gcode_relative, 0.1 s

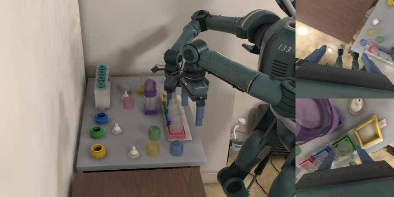R 391 -307 63, 0 0 -100, -51 -86 0, 70. L 486 144 291, 0 0 -100, 0 -100 0, 110. Base. Camera 910 1116 962, -24 -83 -51, -96 28 0

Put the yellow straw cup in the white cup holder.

T1 G91 G1 X0.1 Y-0.6 Z11.9
